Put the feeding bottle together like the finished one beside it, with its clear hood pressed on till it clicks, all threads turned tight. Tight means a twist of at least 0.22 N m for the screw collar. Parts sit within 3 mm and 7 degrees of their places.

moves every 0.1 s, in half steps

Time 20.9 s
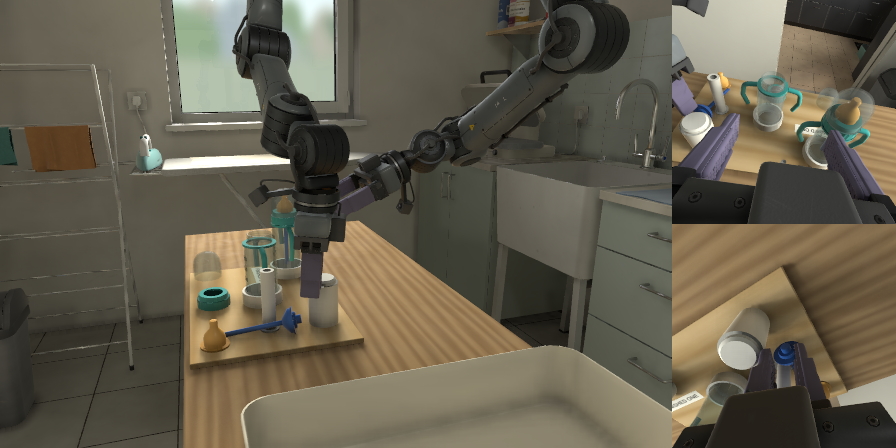C514 R492568425492600503496503400022e466476499 L497546473414543473470500595094e593476442

hold
hold
hold
R494530514e485496489
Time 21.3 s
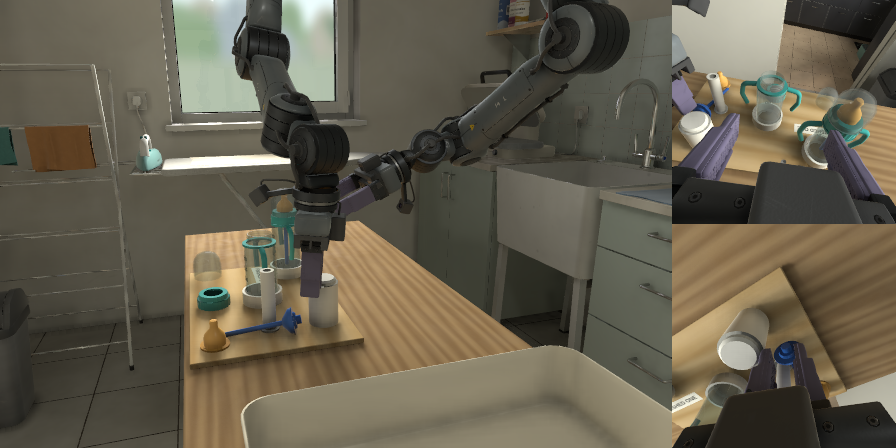C514 R492568425492600502496501400023e466477500 L497546473414543473470500595094e593476442

Re480490480
R493534517e483490481
R491548516e489492485
R489564518496502504500e498494489
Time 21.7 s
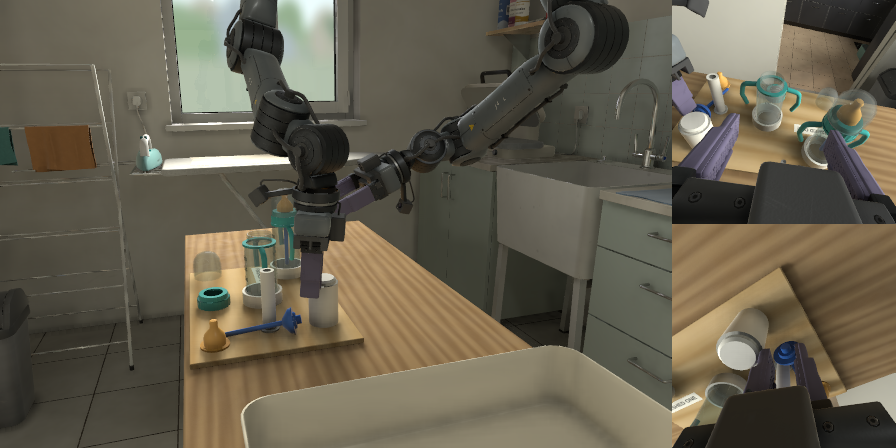C514 R492568424493600502496502400025e463475495 L497546473414542473470500595094e593476442

R503502503500500500500
hold
hold
R503500503497500503500
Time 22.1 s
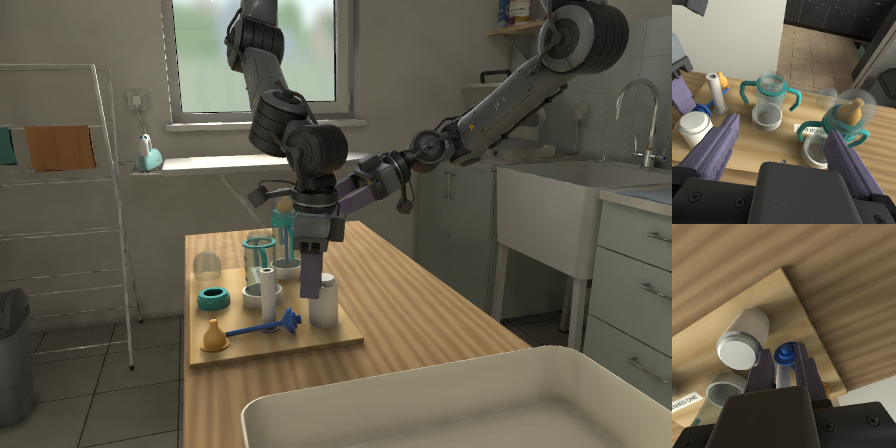C514 R492568425494600504496504400022e463474494 L497546473414543473470500595094e593477442

hold
R501502499494500503496 L500498500
R492502497493498498500 L500504494500500503500
R489502497495494491500 L502508490498500507500
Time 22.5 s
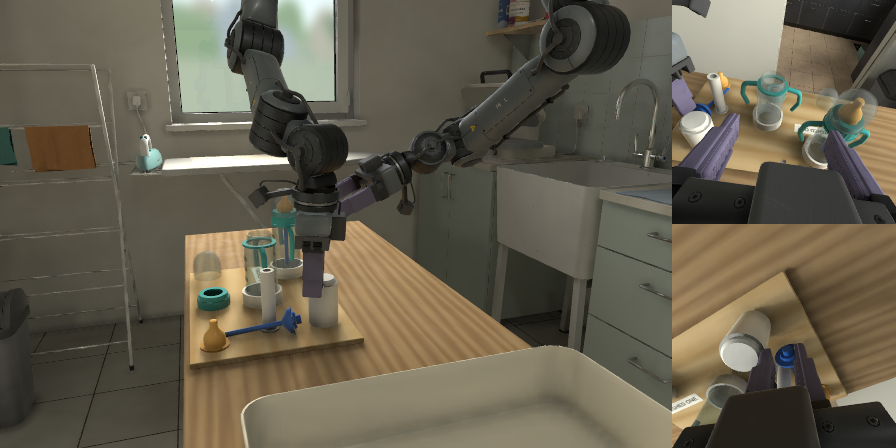C514 R492568425496600502498502400019e463475495 L497546473413541473470500595094e593477442

R483504496496492487500 L504512483497500511500
R483508499497488481500 L505516479496500514500
R483514502497488479500 L505518479495500515500
R481520506497488481500 L503518479495500515500
